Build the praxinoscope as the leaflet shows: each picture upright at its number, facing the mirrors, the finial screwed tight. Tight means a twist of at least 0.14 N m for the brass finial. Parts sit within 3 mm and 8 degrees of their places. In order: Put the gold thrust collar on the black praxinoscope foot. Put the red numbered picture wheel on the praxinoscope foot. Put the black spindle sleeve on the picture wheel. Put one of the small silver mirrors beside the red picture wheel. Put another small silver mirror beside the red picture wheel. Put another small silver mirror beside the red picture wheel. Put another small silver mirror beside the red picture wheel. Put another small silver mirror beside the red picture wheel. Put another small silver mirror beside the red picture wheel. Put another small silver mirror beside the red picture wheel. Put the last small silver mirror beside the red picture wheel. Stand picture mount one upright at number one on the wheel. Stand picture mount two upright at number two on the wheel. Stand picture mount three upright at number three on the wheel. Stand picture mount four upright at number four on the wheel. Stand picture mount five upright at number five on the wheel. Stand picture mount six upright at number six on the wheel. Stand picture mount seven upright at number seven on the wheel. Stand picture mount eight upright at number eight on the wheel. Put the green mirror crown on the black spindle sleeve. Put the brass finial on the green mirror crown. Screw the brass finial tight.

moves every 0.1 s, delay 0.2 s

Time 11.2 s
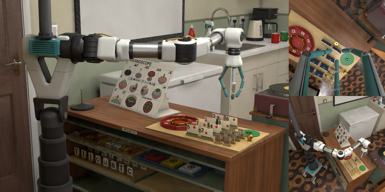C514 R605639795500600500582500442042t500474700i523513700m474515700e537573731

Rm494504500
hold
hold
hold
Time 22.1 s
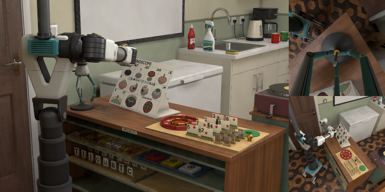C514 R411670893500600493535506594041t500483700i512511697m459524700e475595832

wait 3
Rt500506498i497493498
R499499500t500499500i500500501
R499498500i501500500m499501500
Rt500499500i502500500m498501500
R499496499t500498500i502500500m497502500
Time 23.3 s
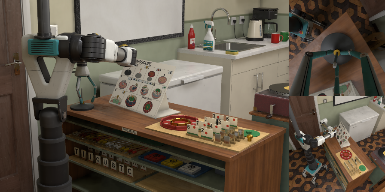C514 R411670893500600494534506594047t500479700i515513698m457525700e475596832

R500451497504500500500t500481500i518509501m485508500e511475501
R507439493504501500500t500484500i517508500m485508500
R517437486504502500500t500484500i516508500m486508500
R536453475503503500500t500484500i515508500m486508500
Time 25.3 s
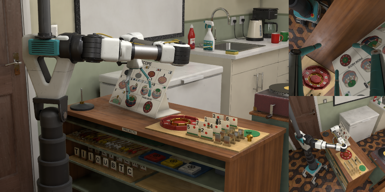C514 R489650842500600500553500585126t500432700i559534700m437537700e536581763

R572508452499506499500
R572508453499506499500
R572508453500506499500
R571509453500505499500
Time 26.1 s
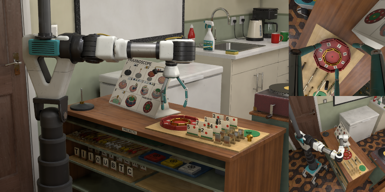C514 R534656812500600500563500578123t500432700i559534700m441535700e535571720

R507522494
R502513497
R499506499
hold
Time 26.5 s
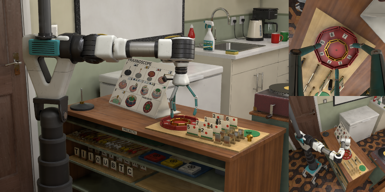C514 R543664806500600500565500576123t500432700i559534700m441535700e533569716

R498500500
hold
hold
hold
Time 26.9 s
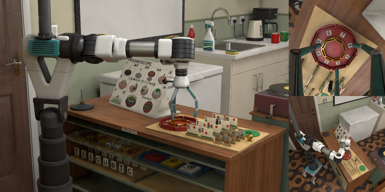C514 R543666806500600500565500576123t500432700i559534700m441535700e534569717

hold
R499494499
R499488499
R499479499
R497473497
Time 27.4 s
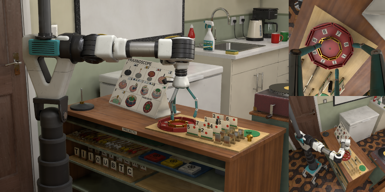C514 R543666806500600500565500576123t500432700i559534700m441535700e534569717

R492479489500501500500e496497486
R488491481
R488507481
R492519487
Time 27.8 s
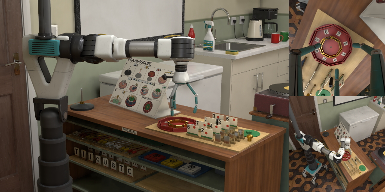C514 R543660805501600500565499576123t500432700i559534700m441535700e533568715

R496520494
R498516498
R498508499
R498504499
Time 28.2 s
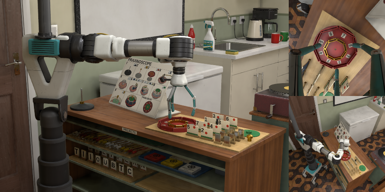C514 R540664800500600500566500575123t500432700i559534700m441535700e532568711

hold
hold
hold
hold
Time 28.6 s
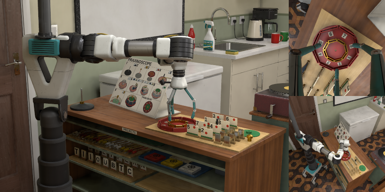C514 R540666800500600500566500575123t500432700i559534700m441535700e532568712

hold
R498502497
R497507495
R496515495
R497520496
R498519498
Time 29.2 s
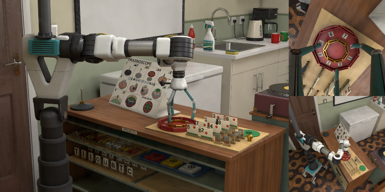C514 R540668799500600500566500575123t500432700i559534700m441535700e532568711

R499513499
R499507499500500500500
hold
hold
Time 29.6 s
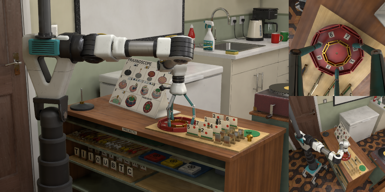C514 R539673799500600500566500575123t500432700i559534700m441535700e532568713

R499500500
hold
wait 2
Rt500502500i498499500m501499500
Rt500504500i496498500m503498500
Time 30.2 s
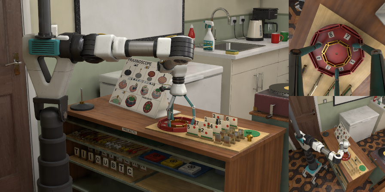C514 R539674799500600500566500575123t500432700i559534700m441535700e532568713

Rm503498500
Rt500504500i496498500m503498500
Rt500504500i496498500m503498500
Rt500504500i496497500m504498500
Rt500504500i496497500m504498500
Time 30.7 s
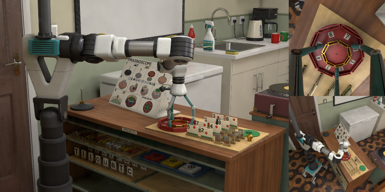C514 R539674799500600500566500575114t500437700i554531700m444532700e532568713

Rt500504500i496497500m504498500
Rt500504500i496498500m504498500
Rt500504500i496498500m504498500
Rt500504500i500501500m504498500
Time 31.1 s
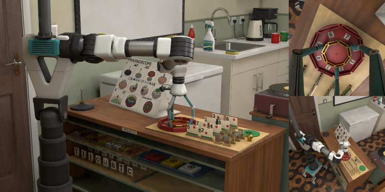C514 R539674799500600500566500575102t500443700i549528700m449529700e532568713

Ri494497500m505497500
Rt500516498i479487498m520488498
Rt500527496i464479494m534480494
R498497499t500531495i460476491m539477492
R498491499i461476492m538477493
R499483499
R499469499i462475492m537476493
R498455500
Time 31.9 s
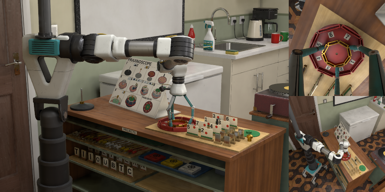C514 R539674799500600500566500575096t500446699i547528699m453529699e532568713

R494438502500499500500
R487430506500498500500e497498492
R468438516500496500500e502505505
R449456525500494500500
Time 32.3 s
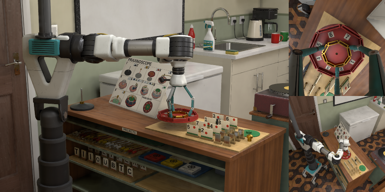C514 R539660799500600500565500576096t500446699i547528699m453529699e531567710

R433475534499492500500
R427486539499491500500
R424492541499490500500
R424495542500490501500
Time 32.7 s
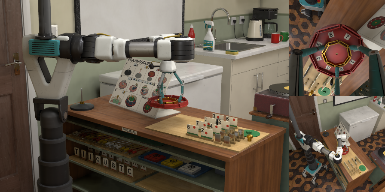C514 R524646808501600500560500580096t500446699i547528699m453529699e533569714

R424496543500490501500
R425496544500490501500e503519576
R425495545500489500500e497517582
R425495545501489500500i463474492m537475493
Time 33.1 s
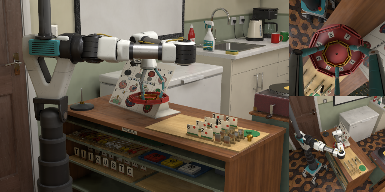C514 R501645822500600500551500586096t500446699i547528699m453529699e537575735

R426495546501490500500
R427496547501490501500
R428496548501490501500
R428496549500490501500e464510581
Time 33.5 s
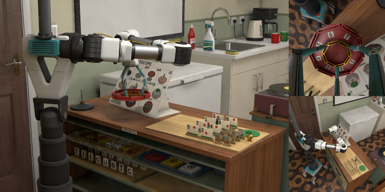C514 R478645837500600500541500591096t500446699i547528699m453529699e536581763

R428496549500490500500e459507578
R429496550501490500500e453505574
R429496551501490500500e449503569
R430496552501490500500e445502564
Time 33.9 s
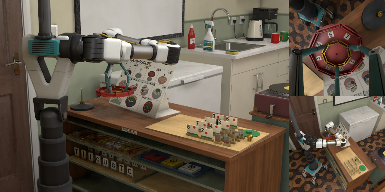C514 R456644853500600499531501595096t500446699i547527699m453529699e525585791

R431496553501490500500m536475493e442499559
R432497553501490500500e439498554
R433497553501490500500e438496548
R435497552501490500500
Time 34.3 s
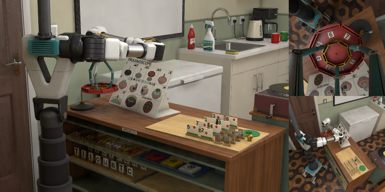C514 R435644870500600499520501598096t500446699i547527699m453528699e508586813

R443497546501491500500
R453498538502493500500
R468500526502495500500
R480502516m535474493
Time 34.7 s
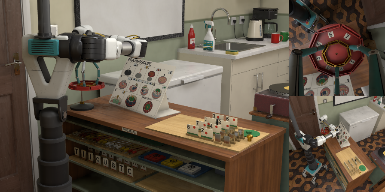C514 R416644887500600499510501599096t500446699i547527699m453528699e487584829

R490503508501498501500
R495502503
hold
hold
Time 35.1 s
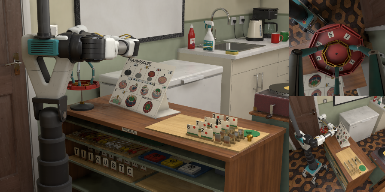C514 R409645893500600500507500600096t500445699i547527700m452528699e478584833

R498498499
hold
Ri464474492
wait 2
R499499499
R498501499501500499500
R498504500
R498505500
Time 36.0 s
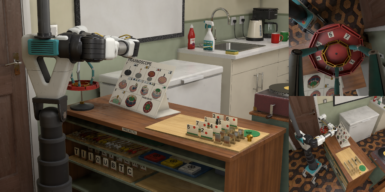C514 R409645893499600500506500600096t500445699i547527700m452528699e478584833

R499506500
R499506499
R499506499
R499504499
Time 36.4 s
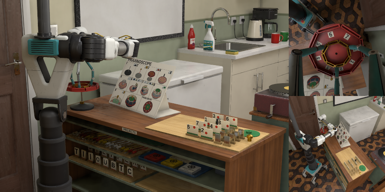C514 R409647894500600501506499600096t500445699i547527700m452528699e478585833

hold
Rt500531497i465473492
hold
hold
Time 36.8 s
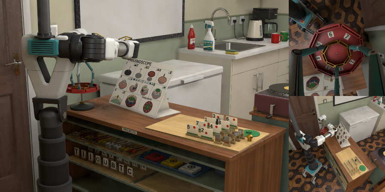C514 R409649894500600501506499600096t500445699i547527700m452528699e478586833

R498504499
R498510499
R498518499
R499524499
